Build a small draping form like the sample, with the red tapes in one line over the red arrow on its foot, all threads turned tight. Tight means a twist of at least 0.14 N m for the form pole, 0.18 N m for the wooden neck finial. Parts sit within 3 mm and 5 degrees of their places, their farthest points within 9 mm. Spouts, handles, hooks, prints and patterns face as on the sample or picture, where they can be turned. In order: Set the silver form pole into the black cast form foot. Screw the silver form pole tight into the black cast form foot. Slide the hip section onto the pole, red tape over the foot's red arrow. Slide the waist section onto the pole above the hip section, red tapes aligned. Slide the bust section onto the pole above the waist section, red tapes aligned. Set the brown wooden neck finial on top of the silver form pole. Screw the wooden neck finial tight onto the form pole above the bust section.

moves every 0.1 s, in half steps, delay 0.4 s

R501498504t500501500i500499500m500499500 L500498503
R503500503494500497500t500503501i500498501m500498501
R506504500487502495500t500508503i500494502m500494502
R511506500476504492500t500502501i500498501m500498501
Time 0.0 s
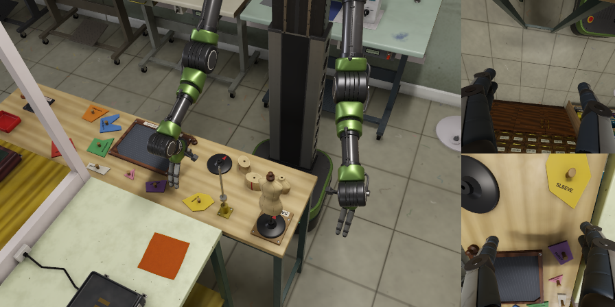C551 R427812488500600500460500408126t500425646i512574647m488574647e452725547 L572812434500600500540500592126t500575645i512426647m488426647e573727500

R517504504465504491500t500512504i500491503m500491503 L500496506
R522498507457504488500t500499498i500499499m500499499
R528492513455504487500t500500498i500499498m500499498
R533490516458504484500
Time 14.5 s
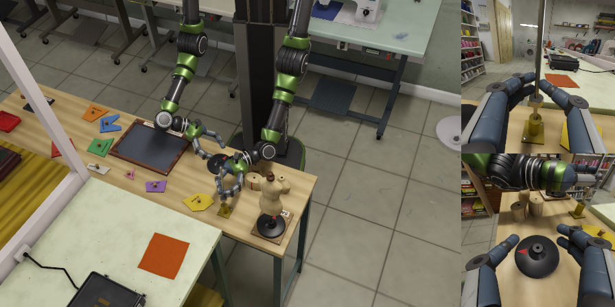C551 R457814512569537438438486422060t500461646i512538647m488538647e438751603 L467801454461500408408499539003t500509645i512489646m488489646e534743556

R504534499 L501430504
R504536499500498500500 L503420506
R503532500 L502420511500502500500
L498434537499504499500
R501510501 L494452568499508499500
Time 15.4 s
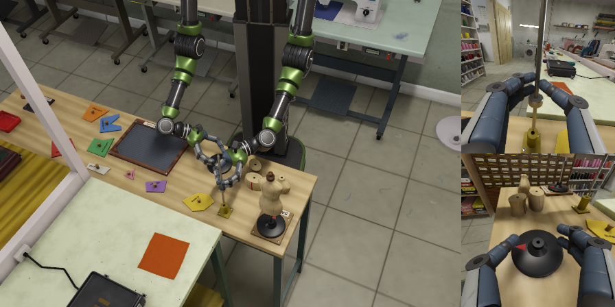C551 R457821511570537439439486422060t500461646i512538647m488538647e435749597 L467784457459500409409500541003t500508645i512489646m488489646e542750573

L487500640499516499500
L486502638499516499500
L486502638499514499500
L486506632499514499500
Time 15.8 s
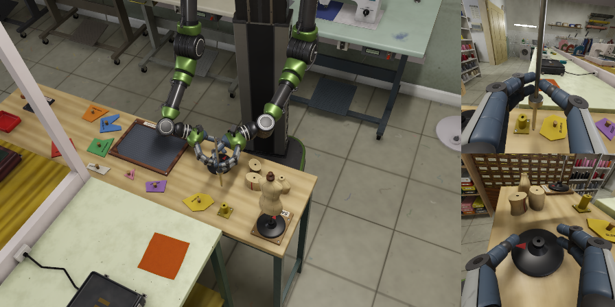C551 R457821511570537439439486422060t500461646i512538647m488538647e435749597 L464782476453501412412501547003t500508645i512489646m488489646e549752589

L490524610499512499500
L492542578499510499500
L497552544
L499552520
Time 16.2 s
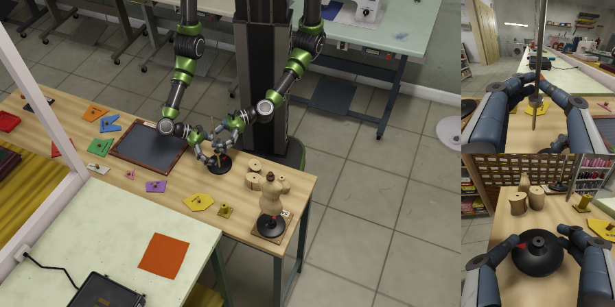C551 R457821511570537439439486422060t500461646i512538647m488538647e435749597 L461783498446501416416502554003t500508645i512489646m488489646e558752601

L501536507
hold
Lt500491496m500509496
hold
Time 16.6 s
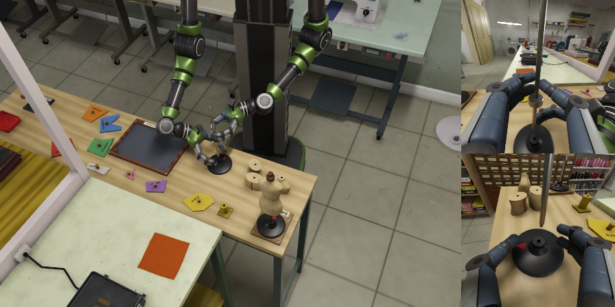C551 R457821511570537439439486422060t500461646i512538647m488538647e435749597 L460789510442501418418503558003t500508645i512489646m488489646e560752602

hold
hold
hold
hold
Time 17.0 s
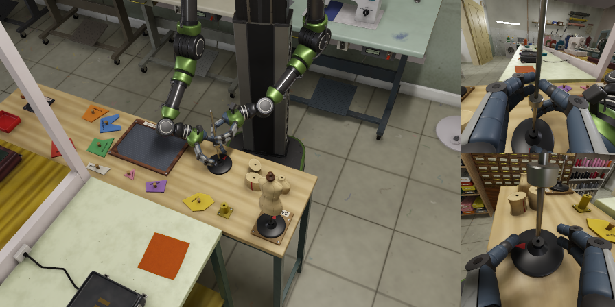C551 R457821511570537439439486422060t500461646i512538647m488538647e435749597 L460793511442501419419503558003t500508645i512489646m488489646e560752602

hold
R501508499 L499504499
R501514499 L497510497
R501520499500502500500 L497514497
R501520499 L499512499
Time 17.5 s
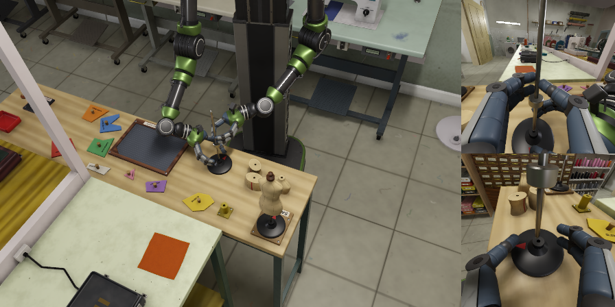C551 R457821511570537439439486422060t500461646i512538647m488538647e435749597 L460793511442501419419503558003t500509645i512489646m488489646e560752602

R501516501 L500508500
R501510501 L501506501
R501506501 L503506503500502500500
R501502501 L503504503500506500500
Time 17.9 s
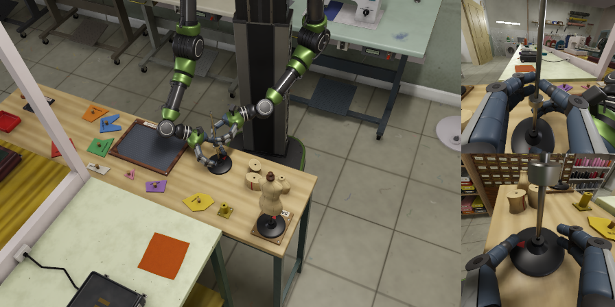C551 R457824510570537439439487422060t500461646i512538647m488538647e434748594 L459795510442501419419503558003t500509645i512489646m488489646e558752600

L501502501500512500500
L501502499500520500500
L501502499500528500500
L504500499500532500500t500492497i500510496
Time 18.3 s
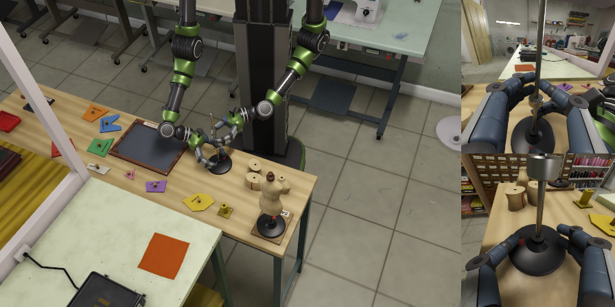C551 R458826510569537438438486422060t500461646i512538647m488538647e433748592 L460796510441501419419503559002t500508645i512489646m488489646e558752600

L503498500500526500500
L503496500
hold
hold
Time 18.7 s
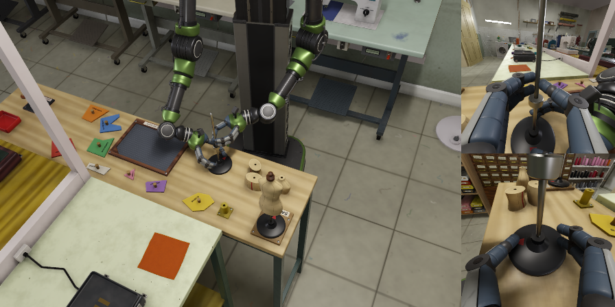C551 R458826510569537438438486422060t500461646i512538647m488538647e433748592 L460796510431501427428503569002t500509645i512489646m488489646e556752599

hold
hold
R500504503 L499498501t500495498i500504498m500504498
R500510503 Lt500501500i500501500m500501500
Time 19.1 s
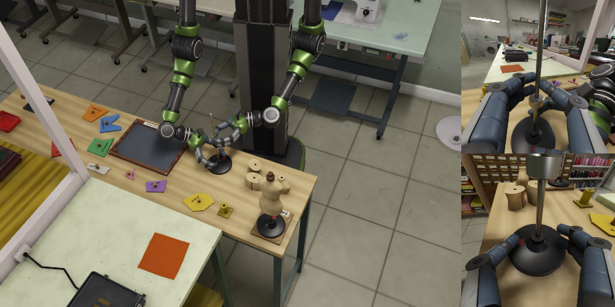C551 R457826510569537438438486422060t500461646i512538647m488538647e433748592 L460796510426501432432503574003t500509645i512489646m488490646e555752598

R501516501 Lt500502500i500498500m500498500
R501520501 L499498499t500503500i500497500m500497500
R501524501500500503500 L499500499t500504500i500496500m500496500
R501528501 Lt500509500i500492500m500492500
R501532501 L499504496t500517500i500485500m500484500
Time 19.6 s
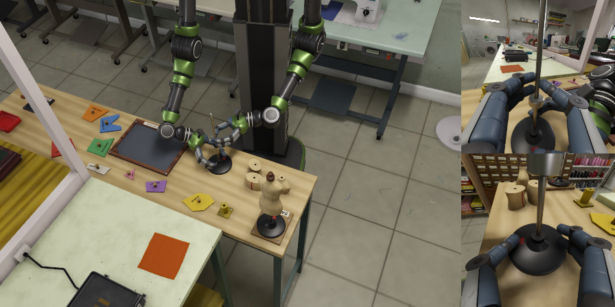C551 R458826510570537439438487422060t500461645i512538647m488538647e433747591 L460795510426501432432503574005t500511646i512488647m488489646e555752597

R501534501 Lt500518500i500485500m500484500
R501536501 L497506494
L497512494501500501500
L499522493
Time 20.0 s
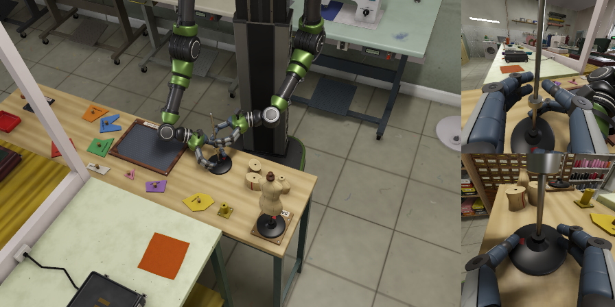C551 R458827510571535438439487422060t500461645i512538647m488538646e431745587 L460795510426501432432503574021t500519646i512480647m488481646e554752597

L499532493503500503500i500499500
L498542491503500503500
L496544487504500504500
Rm500501501 L489534470503496503500
